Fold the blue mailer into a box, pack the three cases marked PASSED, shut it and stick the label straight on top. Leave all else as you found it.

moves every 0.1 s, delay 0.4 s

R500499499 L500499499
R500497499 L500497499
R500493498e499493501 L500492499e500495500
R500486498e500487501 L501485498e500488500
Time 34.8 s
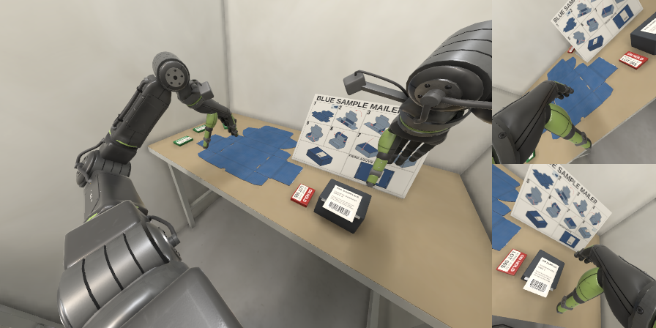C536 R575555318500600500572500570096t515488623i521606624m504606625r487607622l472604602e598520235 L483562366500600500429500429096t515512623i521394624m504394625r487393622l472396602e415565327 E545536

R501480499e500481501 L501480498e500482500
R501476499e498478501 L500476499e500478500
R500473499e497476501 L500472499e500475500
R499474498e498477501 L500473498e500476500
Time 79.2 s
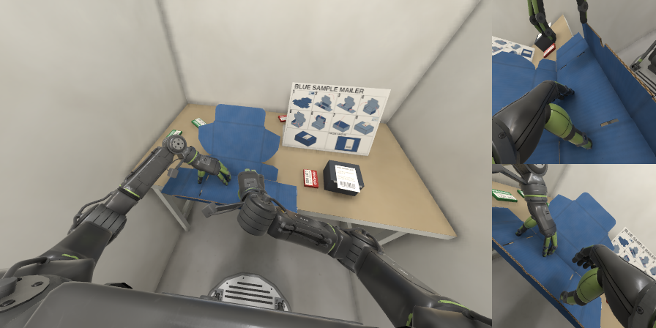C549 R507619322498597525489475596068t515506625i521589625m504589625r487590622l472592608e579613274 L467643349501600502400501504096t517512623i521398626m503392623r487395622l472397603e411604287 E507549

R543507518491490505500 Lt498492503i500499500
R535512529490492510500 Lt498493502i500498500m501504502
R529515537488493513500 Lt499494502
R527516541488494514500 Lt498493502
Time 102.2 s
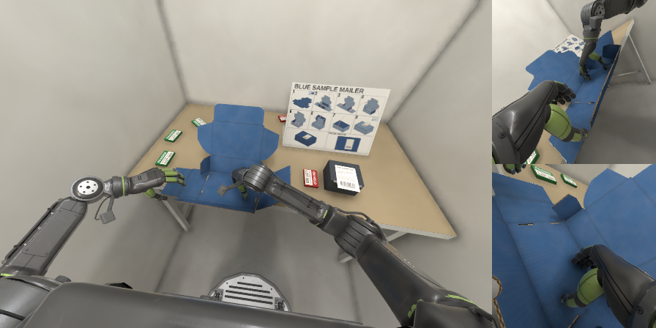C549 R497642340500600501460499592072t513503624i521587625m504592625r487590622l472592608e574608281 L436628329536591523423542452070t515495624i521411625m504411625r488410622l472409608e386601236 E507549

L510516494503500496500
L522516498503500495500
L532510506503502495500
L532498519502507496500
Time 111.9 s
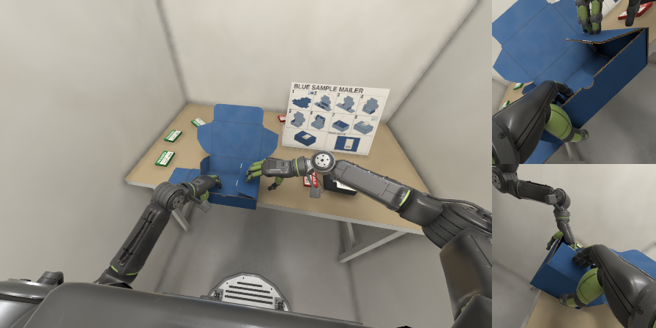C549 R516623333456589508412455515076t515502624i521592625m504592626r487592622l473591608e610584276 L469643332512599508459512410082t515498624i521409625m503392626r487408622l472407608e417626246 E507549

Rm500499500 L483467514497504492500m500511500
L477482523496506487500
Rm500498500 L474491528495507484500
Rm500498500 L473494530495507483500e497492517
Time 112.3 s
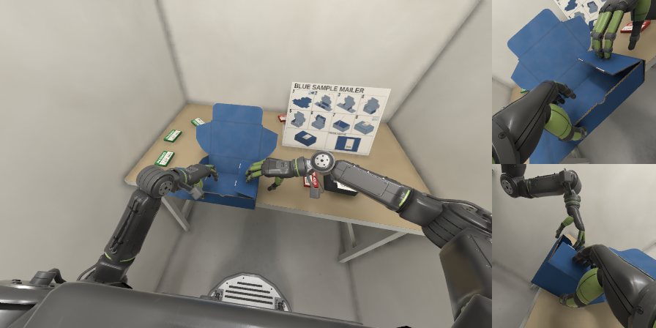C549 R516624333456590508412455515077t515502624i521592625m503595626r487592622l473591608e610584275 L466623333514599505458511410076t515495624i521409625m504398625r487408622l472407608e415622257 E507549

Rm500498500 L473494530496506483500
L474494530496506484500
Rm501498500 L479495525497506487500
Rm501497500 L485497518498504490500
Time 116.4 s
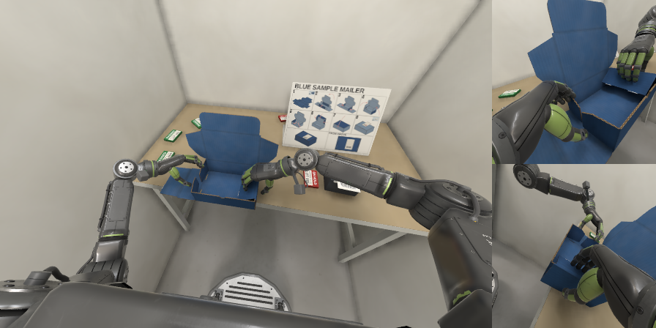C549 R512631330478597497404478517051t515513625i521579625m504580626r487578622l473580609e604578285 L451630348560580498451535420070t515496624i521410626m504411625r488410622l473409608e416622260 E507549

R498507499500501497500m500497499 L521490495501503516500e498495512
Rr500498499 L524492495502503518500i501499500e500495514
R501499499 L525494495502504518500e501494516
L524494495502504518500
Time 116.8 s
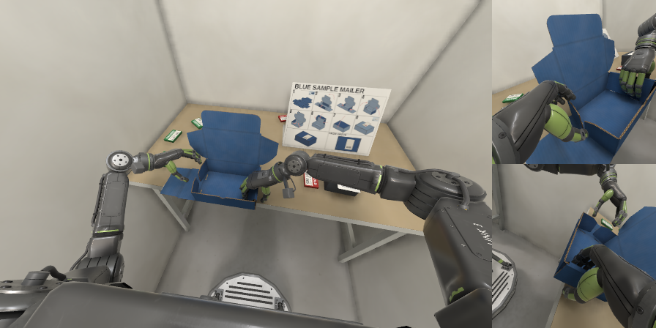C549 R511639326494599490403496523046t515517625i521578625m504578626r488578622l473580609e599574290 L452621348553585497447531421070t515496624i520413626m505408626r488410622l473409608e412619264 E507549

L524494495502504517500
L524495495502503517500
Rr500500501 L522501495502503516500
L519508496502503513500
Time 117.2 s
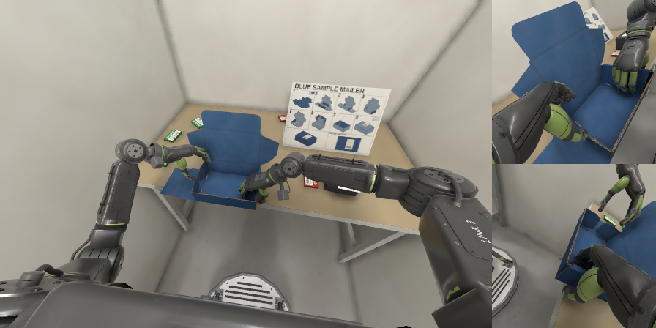C549 R510640326496599490403498523045t515517625i521577625m504577625r488577621l473580609e598574290 L461619346529596497436517425070t515496624i521411626m504410626r488410622l473409608e413616270 E507549

L515524498501502508500
Rr499500500 L510538499
L506542499500500501500
L504537500
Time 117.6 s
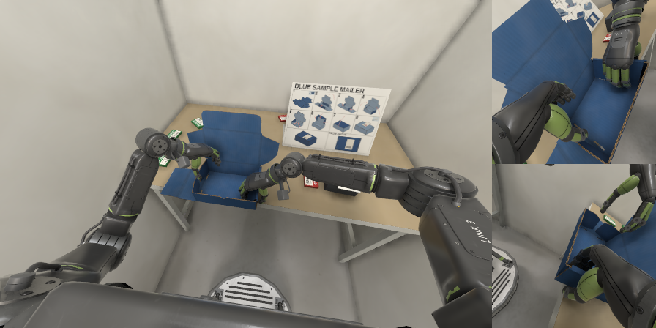C549 R510640326495599490403498523045t515517625i521577625m504577625r488577621l473580609e598574290 L469620344504600499430502428070t515496625i521411626m504410626r488410622l473409608e415614277 E507549

L503527500
L501519499
L501515499
Rr501500500 L501514499
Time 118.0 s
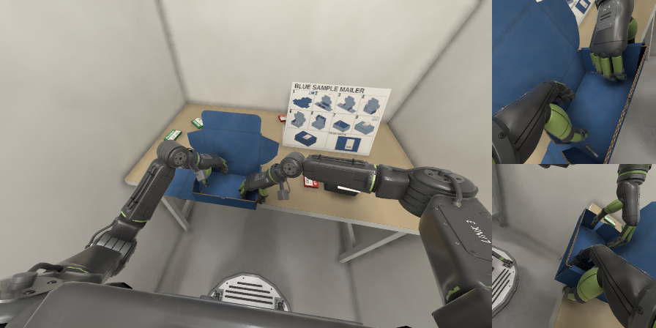C549 R510640326495599490403498523045t515517625i521577625m504577625r487577622l473580609e598574290 L473635344499600499430498429070t515496625i521411626m504410626r488410622l473409608e417618272 E507549

L500514498
L499516498
R500500500m500499500r500500499 Lt500499500
L498517497i500498500
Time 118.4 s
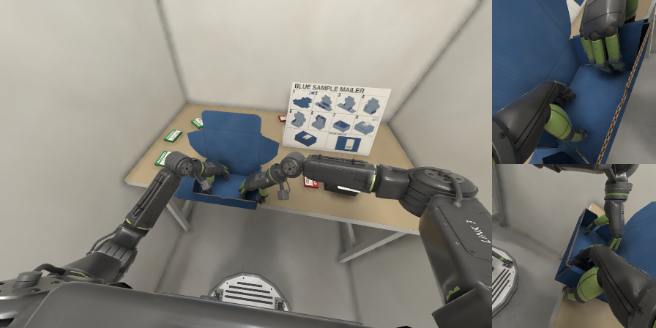C549 R510640326495599490403498523045t515517625i521577625m504577625r487577622l473580609e598574290 L473643345500600500430500429069t515496624i521411626m504412625r488410622l473409608e417619269 E507549

Lt500497501m500496501
Lt500497501
Rt500505500i500495500m500499500r500496501l500496500 Lt500496501i501497500
R501499501m500499500 Lm501495501
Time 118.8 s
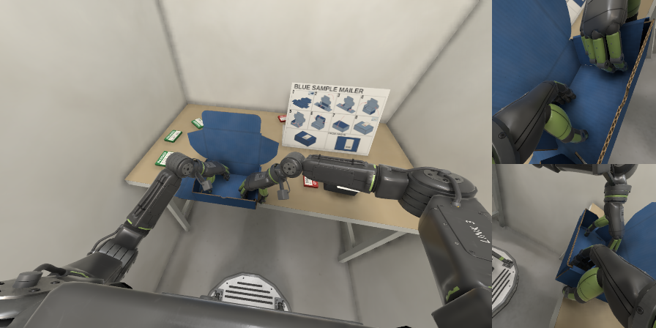C549 R510640327495599490403498524045t515517625i521577625m504577625r488578621l473580609e598574291 L473643346500600501430500429070t515497624i521412626m504413625r488410622l473409608e418619271 E507549

R502498500t500505500i500495500m501500500r500496500l500496500
R503497500501500499500t500505500i500501500m501500500r500501500l500496500 Lt500496500m500494501
R504496500t500505500m500501500l500496500
R505496501t500505500r500502500l500496500 Lt500496500i500497499m500494501
R505495501t500505500m499500500l500495500
R504496501500500501500t500505500l500501500 Li500497500
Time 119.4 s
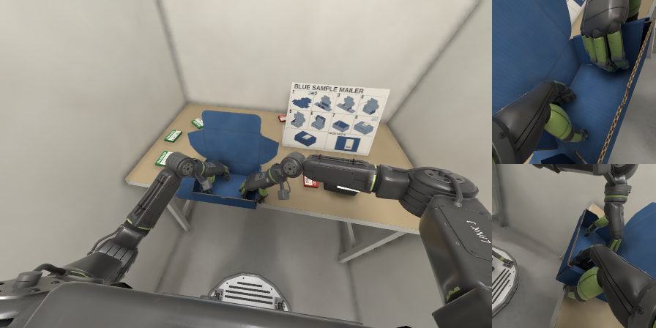C549 R511639326496599491403498523038t515522625i521573626m504577625r488575622l473576609e599573291 L473643346499600501430500429070t515497624i521412625m504412625r488410622l473409608e418619271 E507549

R503497501t500505500l500501500 Lt500496501i500500501m500494502
R503497501499501501500t500504500 Lt500495501i500502501
R502497501499501501500t500504500 Lm500493502
Rt500504500
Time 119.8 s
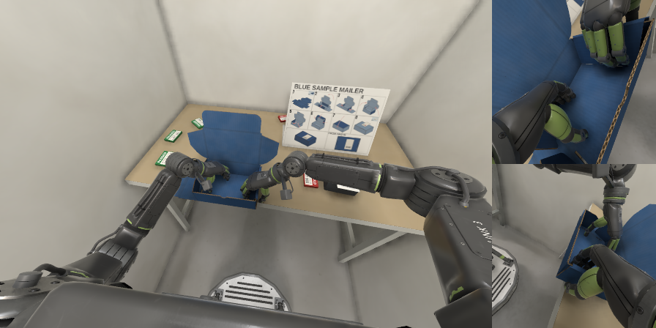C549 R512638326496600492403498523034t515528625i521576626m504578625r487578622l473572609e601572290 L473643346499600501430500429071t515497624i521409625m504412624r488410622l473409608e418619271 E507549

R501500501t499504500 Li499503500m499492502
Rt499504500 Lt500494501
Rt500504500
Rt500505500 Lt500494501i500503500
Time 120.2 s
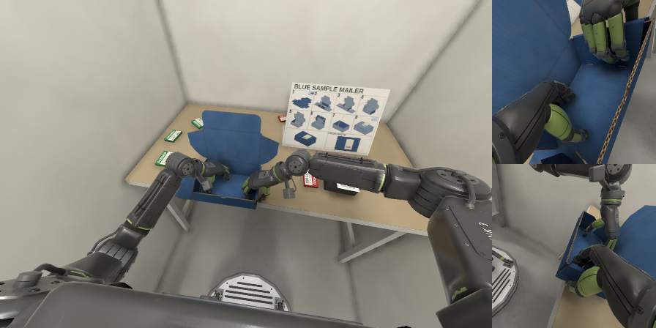C549 R513636326494599491403497524029t516533625i521576626m504578626r487578622l473574609e602572289 L473643346499600501430500429071t515497624i521409626m504412625r488410622l473409608e418619271 E507549

Rt501505498i500496499m500498499 Lm500491502
Rt502517493i499489498m501494499r500497499
Rt503528486i499483496m501491498r500495499l500498500 Lt500494500
Rt504530484i499483496m500491498 Lm500490502
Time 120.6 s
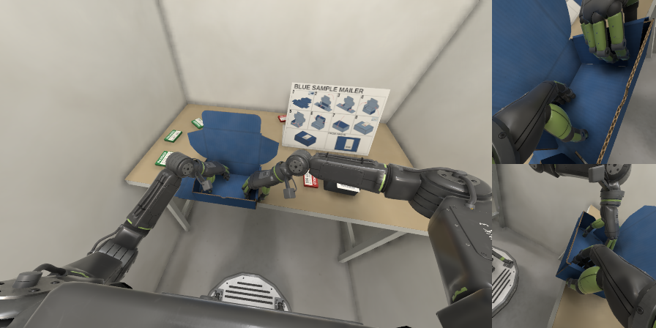C549 R513636326494599491403497524025t515537625i521576626m504578626r487578622l473574609e602572289 L473643346499600501430500429070t515496625i520411625m504412625r488410622l473409608e418619271 E507549

Ri500484496m500493498r500496500
R498498502t504527486l500498500 Lt500493500
R498499502500500502500t502515493i500492498m500497499r500499500l500499500 Lm500489502
R498500502500500504500t500501500i499501500m500501500r500501500l500501500
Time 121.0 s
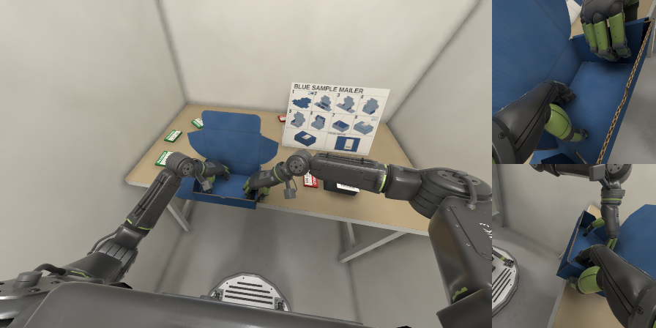C549 R514637326495599491403497524016t515542623i521571625m504574625r487575621l473573609e602572289 L473643346499600501430500429070t515497624i521411625m504412625r488410622l473409608e417619271 E507549

R499502502500499506500t500497500i499504500m500504500r500504500l500503500 Li501501500
R500504502500499508500t500497500i500505500m500505500r500505500l500504500 Lt500493501i501500500m500489502
R501507502r500501500l500501500 Lt500493501m500489502
R500508502500500497500r500498500l500497500 Li500499500
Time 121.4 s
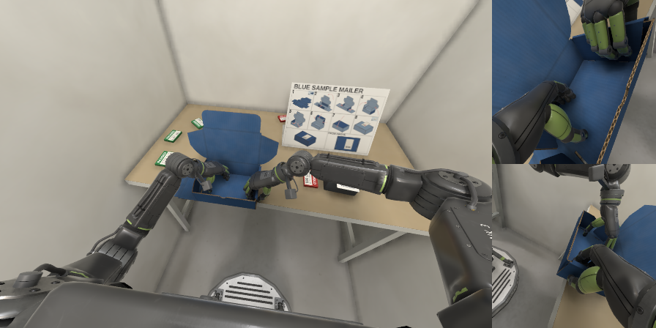C549 R514637326492599491403495524014t515542623i521570624m504572624r487573621l473573609e602573288 L473643346499600501430500429070t515496624i521412625m504412625r488410622l473409608e417619271 E507549

R498507502501500492500e492489510
R498505502501501492500m500499500l500496500
R499503502500501494500i500498500m500496500r500498500l500497500
Ri500495500m500493500l500497500 Lm499489501
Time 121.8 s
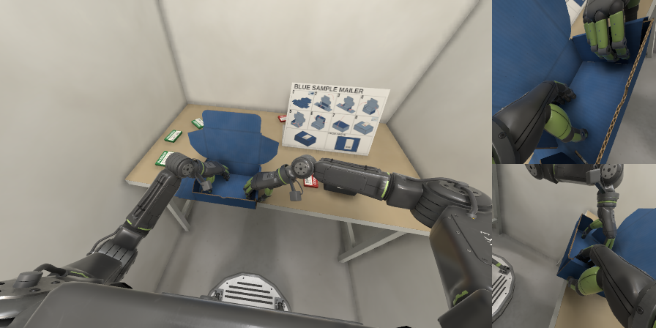C549 R514639326488599492403490523022t515539623i521575625m504577624r487577621l473575609e603577287 L473643346499600501430500429069t515495624i522412625m504411625r488410622l473409608e417619271 E507549

Ri500493500m500493500
Rm500494500
Ri500495500m500494500
Rt501505499i500497500m500499500r500494500
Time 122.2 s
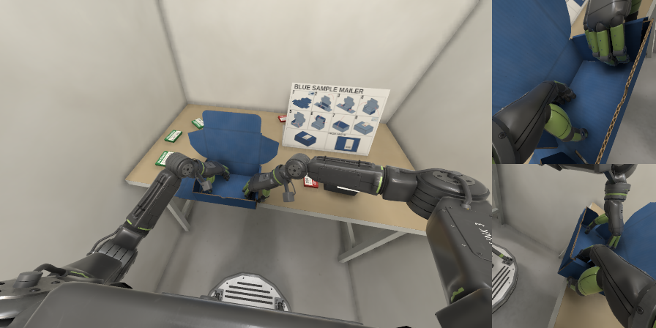C549 R514640327496600492403498524021t515538623i521573624m504574624r487574621l473572609e601573290 L473643346499600501430500429069t515495624i521411625m504411625r488410622l473409608e418619271 E507549

Rt502517493i499491498m500496499
R502502501500500501500t504528486i499485496m500493497 Lt500495500
Rl500498500
R501501501500500502500i500485496m500491498r501495499
R501500501500500503500t503523489l500497500
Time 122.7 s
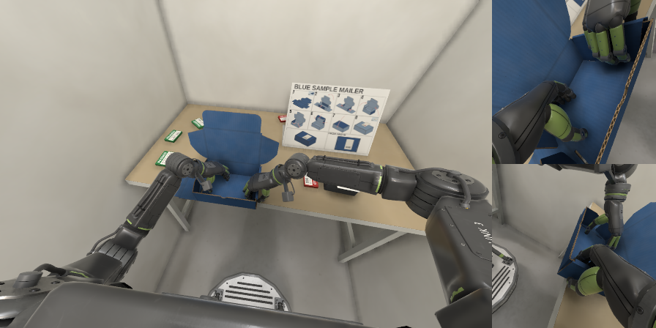C549 R513640327496600493403498524018t515538623i521570625m504572625r487572622l473571609e601573290 L473643346499600501430500429069t515495625i521411625m504411625r488410622l473409608e418619271 E507549

R500498501501500505500r500495499
R500497501501500508500i499488497m501495499 Li499499500m500488502
R500497501501500509500t503521489m501495498l500498500
R501496501502501510500t503522489 Lt500494501
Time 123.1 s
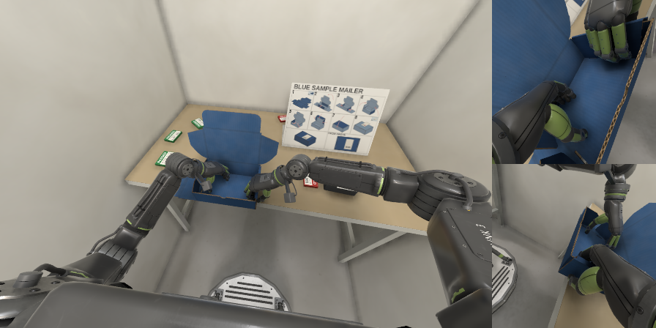C549 R514641326494600493403495523006t516545621i521564624m504566624r488568621l473569609e602574289 L473643346499600501430500429069t515496624i521411625m504411625r488410622l473409608e417619271 E507549

R503496501502501510500t503524488i500489496m500496499
R504496501502502510500m500497500r500498500
R504496501502503508500t504526487l500497500
R504497501501503506500i500491497r500498500
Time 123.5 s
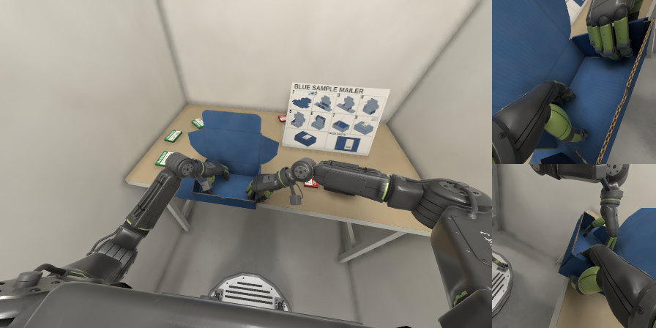C549 R515640326483598495404485522004t515544622i520562624m505564623r487565621l473570609e605578284 L473643346499600501430500429070t515496624i521411625m504411625r488410622l473409608e418619270 E507549

R504497502501503505500r500498500l501497500 Lm498488501
hold
Rr500497500
R503497501t504527486i500489496m500497498 Lt499495500
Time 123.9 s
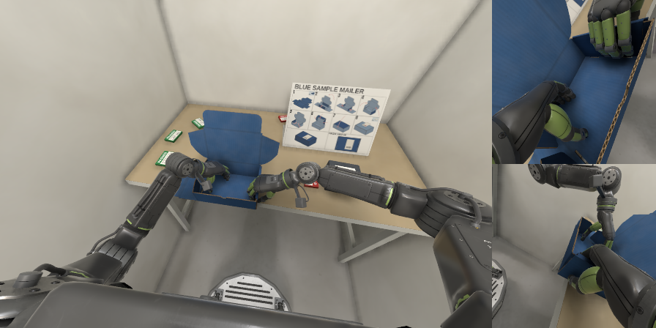C549 R515640326477597496404478520005t515543622i521562624m505563624r487564621l472572609e607581282 L473643346499600501430500429069t516495625i521411625m505411625r488410622l473409608e418619271 E507549

Rl500497500
R503497502499504504500t504523489i500491497m500498499r501496499l500498500
R503497502496503504500t503521491i499492498 Lt499495501
R502497503492502503500t503519492i499493498m500499500r500497499
R502498504488501502500i499494498l500496500
R501499505486501501500t504518492i500495498m499500500 Lt500496500
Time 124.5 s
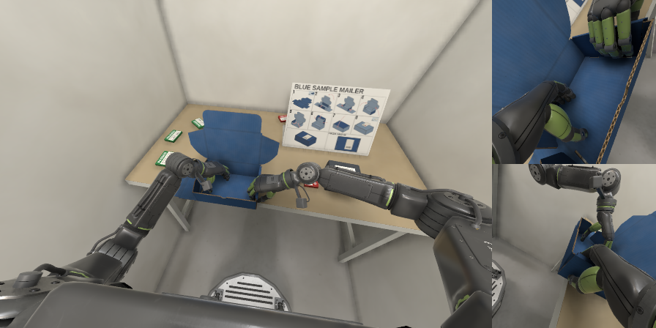C549 R515640326476597497405478520005t515543623i521562624m504563624r487564622l473573609e607581281 L473643346499600501430500429070t515495624i521411625m504411625r488410622l473409608e418619270 E507549

R501500506484500501500l499497500
R500502506483500501500e485503510
R500504506483500501500t504517492i500496498m500498499r501498500e484504510
R500506506483500502500i500496499r500499500e483507508 Lm500488502
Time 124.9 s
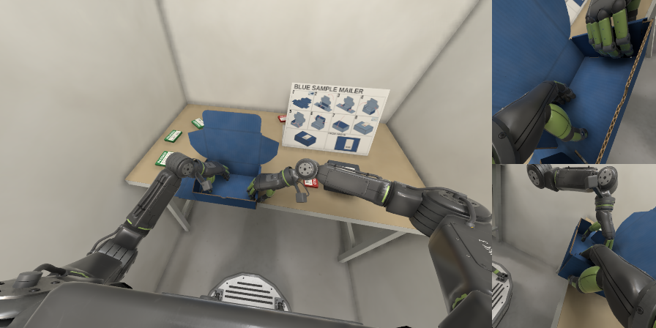C549 R514639326477596486404480520005t514543623i520562625m504564624r487563621l474573609e603582285 L473643346499600501430500429069t515495625i521411625m503410625r488410622l473409608e418619271 E507549

R501508505483500503500i500497499l499499500 Lt501497501
R502509504485501504500i500498500r500499500l499499500
R502511504488503503500t503519492i500496498
R502512504489503501500l500499500
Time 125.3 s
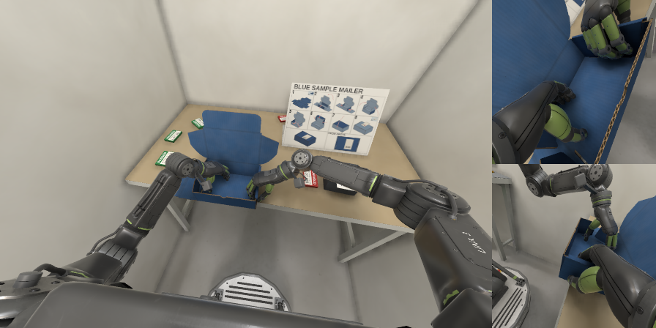C549 R514638327478592466403484520006t514541624i521561624m504563624r488562621l473572609e597582290 L473643347499600501430500429069t514495624i521411625m503410625r488410622l473409608e418619271 E507549

R502513504r500499500 Lt501499500
Ri500496499r500499500 Lm501489501
Lm501489501
Lt502499500
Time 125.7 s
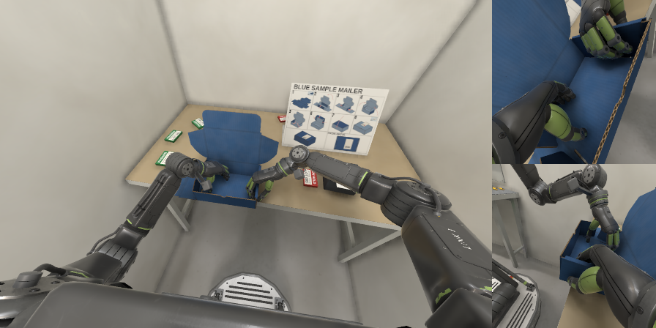C548 R514638328476588459403483519007t514539624i521560624m504562623r488561621l473571609e594584292 L473643347499600502430500429069t514494625i521411625m503410626r488410622l473409608e418619273 E507549

Rt502511496i500498499 L500512499t501503500i500497500m501486500r500497500l500497499
Rt500501500i500500499 L501501499
R502512503t500498500i500502500m500502500r500502500l500502500 L501484499t501505500m500486500
R503511502490503500500t499496500i500504500m500504500r500505500l500505500 L499462499e499493513
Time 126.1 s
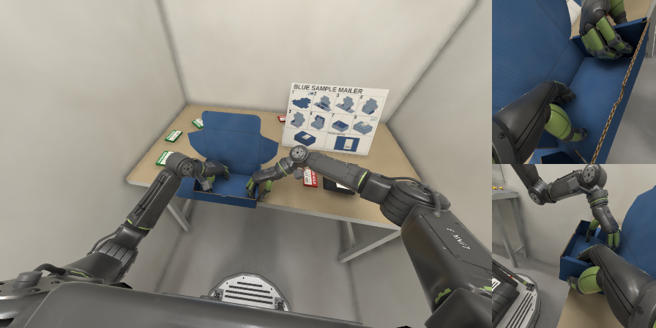C548 R514638328477588459403483519007t514539624i521560624m504562623r488560621l473571609e594584292 L473643348499600502430501429069t515495624i521411625m504410626r488410622l473409608e418619272 E507549

R504509499492503499500t499486500i500510502m500510501r500510500l500508500 L494449498500499500500t500502500m500507500
R504504497496502498500t499471499i500523502m500519502r500519500l497522498 L491449496m500511500
R504497497500502496500t500469500i500527502m500525502r500524501l499525496 L486458496502496498500
R502487496504503495500t500479500i500518501m500517501l498524492 L480472496506491496500m500505499
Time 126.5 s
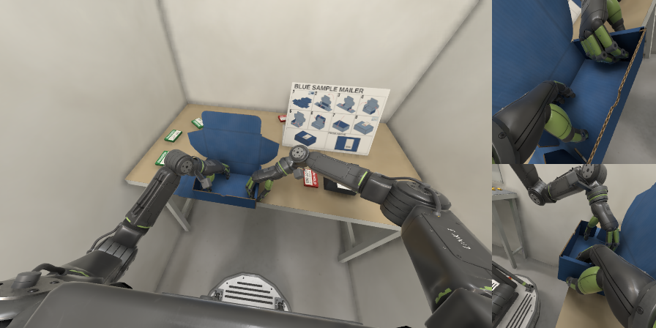C549 R513638328476588459404483521012t515536624i521562623m504563623r488562621l473573609e594583290 L473635345499600500430499429081t516498624i521408625m504396626r487407622l473406607e418618273 E507549

R500474496509503494500t501491500i500507500r500511500l502513493 L475484494508488495500
R499463494513502493500l501499501e517465501 L472490494510486494500
R498461496513503493500m500501500l501492504 L472493495510485493500
R497468499511506494500l499491504 L472494496510485493500
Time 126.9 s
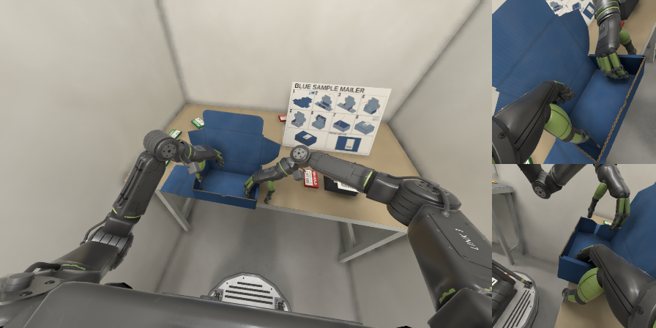C549 R514636326480591464403487523067t514506625i521588626m504587626r488586622l471600605e598580287 L467617343502600504435505424077t515499624i521408625m504407626r487407622l473406607e413614274 E507549

R494480503508510494500l500493503 L475495496509486494500e500510468
R491490506505515495500 L481496497507489496500
R489496507502517496500 L488497498505493498500
R489499507501518497500
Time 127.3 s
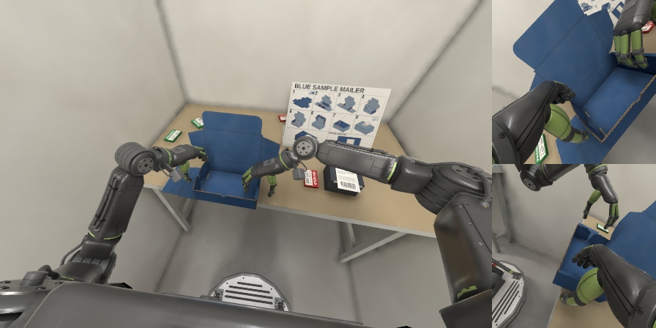C549 R514622326488598483404493527070t515504624i521589626m504589625r488590622l472595607e604566288 L455614342510597520454522414076t515499624i521408625m504408625r487407622l473406607e408617260 E507549

R489499507502518497500 L499499499500499500500
R489499507502518497500e487486509
R489499508502518497500e485490509
R488499507502518496500
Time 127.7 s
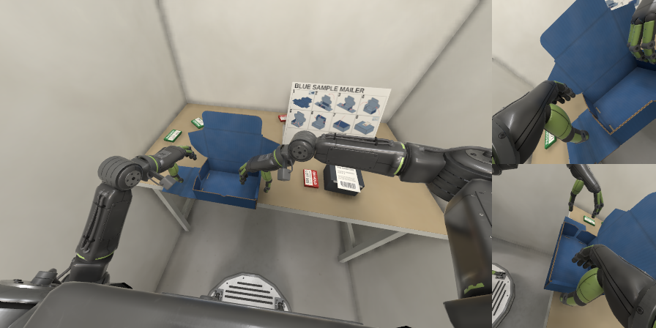C549 R510619329491599489411497545070t515504624i521589626m504589625r488590622l472592608e603559291 L449613342511595529465531412076t515499624i521408625m504408625r487407622l473406607e408620253 E507549

R488499507502519496500
R489499508502519497500
R489499508502518497500
R490502507502517497500
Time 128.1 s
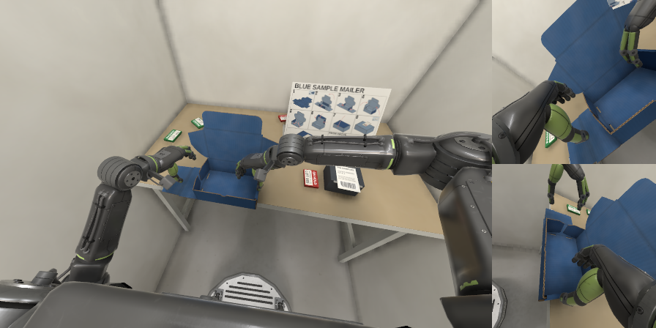C549 R504619333495600494428500570070t515504624i521589626m504589625r488590622l472592608e595554295 L449613342511595529465531411076t515499624i521408625m504408625r487407622l473406607e408620253 E507549

R491511506502514497500
R495526505501509498500e483515505
R499536504501504499500e489519502
R501539503
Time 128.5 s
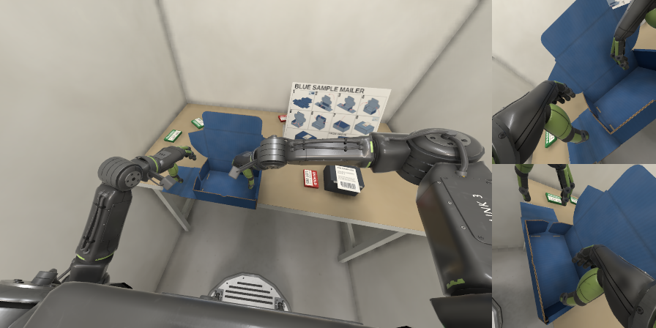C549 R500620337499600498449501586070t515504624i521589626m504589625r488590622l472592608e586556299 L449613342511595528465531411076t515499624i521408625m504408625r487407622l473406607e409620252 E507549

R501533501
R501524499
R501516499
R500514499
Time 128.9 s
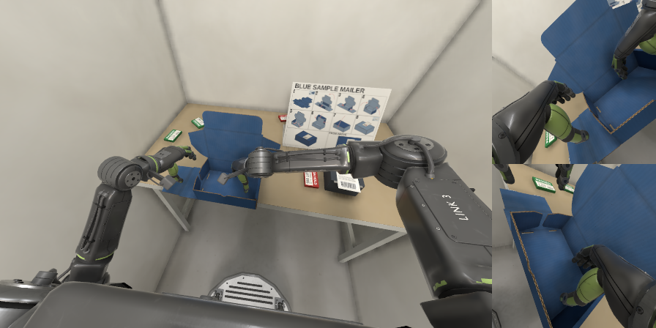C549 R498633340501600499457501590070t515504624i521589626m504589625r488590622l472592608e581564301 L449613342511595528465531411076t515499624i521408625m504408625r487407622l473406607e409620253 E507549

R500513498
R501514497i500502500
R502515497 L501500500
R502516497498500499500m501502501
